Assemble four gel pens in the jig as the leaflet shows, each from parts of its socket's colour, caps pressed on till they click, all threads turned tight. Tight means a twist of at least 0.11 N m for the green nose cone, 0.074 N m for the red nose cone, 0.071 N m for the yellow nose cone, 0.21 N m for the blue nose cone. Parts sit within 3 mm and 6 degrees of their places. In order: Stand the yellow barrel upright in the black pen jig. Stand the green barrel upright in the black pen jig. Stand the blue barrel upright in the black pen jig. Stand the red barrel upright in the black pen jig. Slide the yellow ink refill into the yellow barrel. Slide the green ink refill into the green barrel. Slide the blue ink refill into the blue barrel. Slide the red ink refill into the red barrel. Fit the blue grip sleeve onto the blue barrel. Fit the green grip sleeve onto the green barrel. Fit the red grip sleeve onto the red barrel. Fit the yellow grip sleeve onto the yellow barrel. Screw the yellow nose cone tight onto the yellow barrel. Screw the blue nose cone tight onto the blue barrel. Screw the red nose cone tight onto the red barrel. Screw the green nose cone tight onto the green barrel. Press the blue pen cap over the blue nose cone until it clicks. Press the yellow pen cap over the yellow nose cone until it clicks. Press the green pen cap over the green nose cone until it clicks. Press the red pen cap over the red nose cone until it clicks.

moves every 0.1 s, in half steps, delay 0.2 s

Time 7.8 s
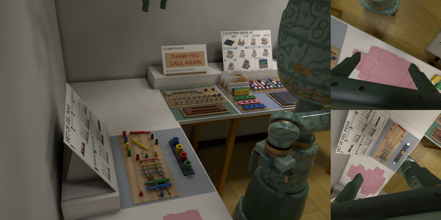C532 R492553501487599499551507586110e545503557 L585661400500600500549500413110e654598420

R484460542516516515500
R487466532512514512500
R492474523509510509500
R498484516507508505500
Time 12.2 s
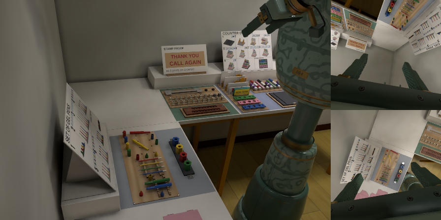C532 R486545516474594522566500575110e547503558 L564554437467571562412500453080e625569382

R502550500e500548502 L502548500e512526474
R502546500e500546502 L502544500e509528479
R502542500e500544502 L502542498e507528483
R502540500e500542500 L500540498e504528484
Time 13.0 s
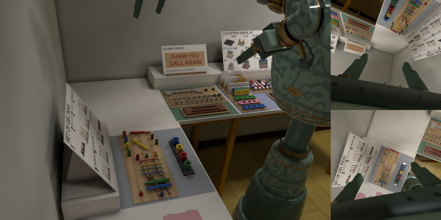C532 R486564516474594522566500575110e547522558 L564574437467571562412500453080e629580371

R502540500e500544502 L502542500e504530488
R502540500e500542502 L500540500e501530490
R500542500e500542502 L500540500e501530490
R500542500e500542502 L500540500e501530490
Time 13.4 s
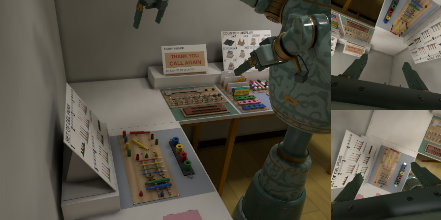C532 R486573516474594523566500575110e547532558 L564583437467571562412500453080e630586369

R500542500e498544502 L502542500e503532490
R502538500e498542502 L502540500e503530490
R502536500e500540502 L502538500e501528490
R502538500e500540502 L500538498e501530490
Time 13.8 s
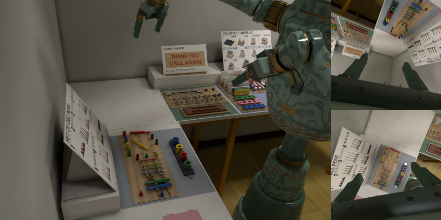C532 R486582516474594522566500575110e546540558 L564592437467571562412500453080e631593367

R500540500e498542502 L500540500e501530490
R500538500e498540502 L500538500e501528490
R500540500e498540502 L502538500e501528490
R502538500e498540502 L502538500e501530490
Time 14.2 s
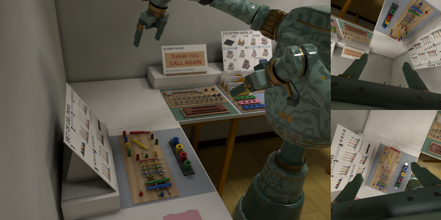C532 R486591516474594522566500575110e546549559 L564600437467571562412500453080e631599365

R502538500e498542502 L502538500e500528490
R502538500e498544502 L502538500e500528488
R502536500e498542502 L502536500e498526488
R500528500e498538502 L500528500e498520488
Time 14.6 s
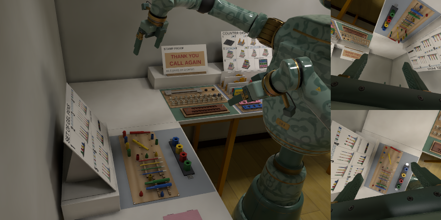C532 R486599516474594522566500575110e546558559 L564608437467571562412500453080e631605363

R500518500e498526502 L500520500e500510490
R502508502e500514502 L502508500e501498492
Le503494494
hold
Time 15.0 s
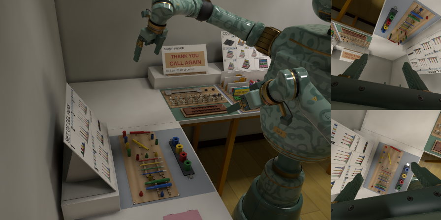C532 R486605516474594522566500575110e545565559 L564614437467571562412500453080e631609361

hold
hold
hold
R502504500 L500504500
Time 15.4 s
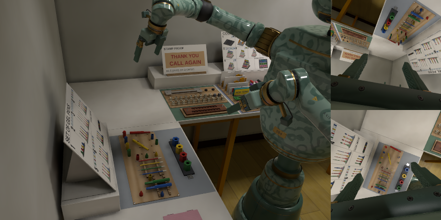C532 R486605516474594522566500575110e545566559 L564615437467571562412500453080e631608360

R502510500e500510500 L500510500e501504496
R500518500e498522500 L502520500e501510494
R498528500e496532501 L502528500e501518492
R500538498e496538501 L500534500e499526492
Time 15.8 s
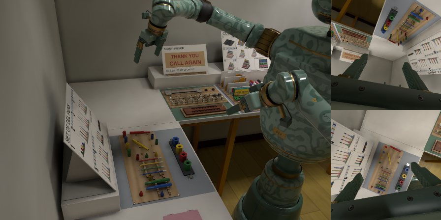C532 R486607516474594522566500575110e545566559 L564616437467571562412500453080e631608360

R502546500e495546503 L500544500e497536491
R500552500e495552503 L500554500502500498500e499544492
R500552500e493552503 L500552500e499544492
R500552500e493550503 L500550500e497544493
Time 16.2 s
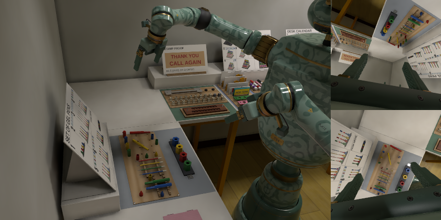C532 R486616516474594522566500575110e544575560 L564625437467571562412500453080e631614358

R500546500e493548503 L500546500e495542493
R500542500e494546501 L502544500e495540493
R502542500e493546503 L502542500e495540493
R502542500e495544503 L500540500e493538493
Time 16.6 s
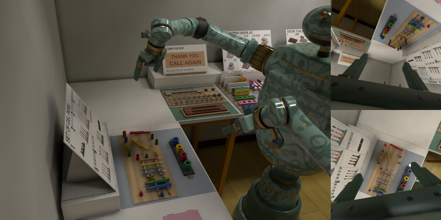C532 R486626516474594523566500575110e543585560 L564635437467571563412501453080e631623357

R500542500e494546501 L500542500e493540493
R500542500e494546501 L500542500e493540493
R500544500e494546501 L500544500e493542493
R502544500e493548503 L502544500e493542493
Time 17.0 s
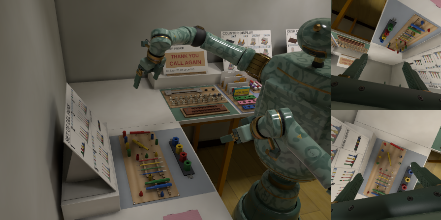C532 R486635516474594522566500575110e542595561 L564645437467571563412501453080e629631355

R502542500e493548503 L502544500e493542493
R500540500e494544501 L500540500e491538493
R500542500e492546501 L500540500e491540493
R502540500e492544501 L502538500e491538493
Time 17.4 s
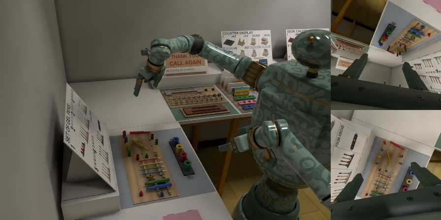C532 R486644516474594522566500575110e541605562 L564654437467571563412501453080e628640353

R502540500e493544503 L502540500e491538491
R500542500e491548503 L502544500e489540490
R500546502e491552503 L500546500e489544490
R500544500e491550503 L500544500e489542490
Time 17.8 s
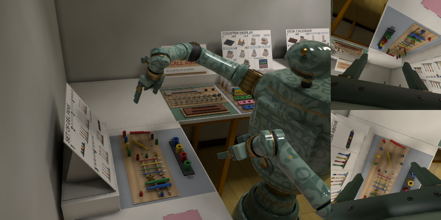C532 R486653516474594522566500575110e539614563 L564662437467571563412501453080e626648352

R502542500e491548503 L502542500e489540490
R504540501e491548503 L502540500e487540490
R502540502e491550503 L502540500e487540490
R502538502e491550503 L502538500e487536490
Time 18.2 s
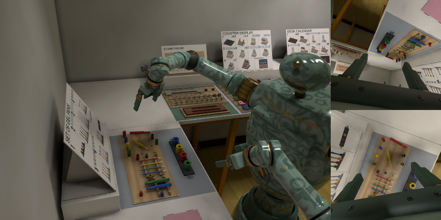C532 R486663516474594522566500575110e538625563 L564672437467571563412501453080e624657349

R502530500e492544501 L502532500e485530490
R502520500e494532501 L502522500e487518492
R502510500e496522501 L502512500
Re500506502 L504502503
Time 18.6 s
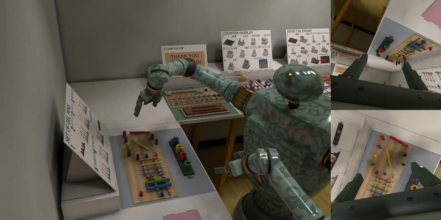C532 R486670516474594522566500575110e536635564 L564679437467571563412501453080e621665347

R504500503 L504498503500500502500
hold
hold
hold
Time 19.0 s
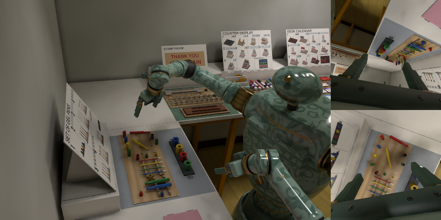C532 R486670516474594522566500575110e536637564 L564680437467570563412500453080e621665346

R502518500502500502460
R504540501502500502460e503510507
R502568500502500502460
R502588502503500505460
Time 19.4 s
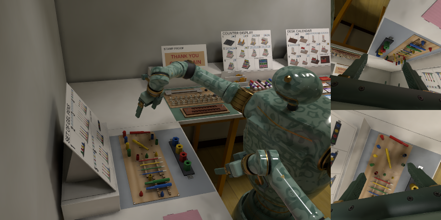C532 R486673516474594523566500575080e536638564 L564680437467570563412500453080e621665346

R504602503505500505465
R504602503503500505500
R504602501503500505500
R504598503503500505500
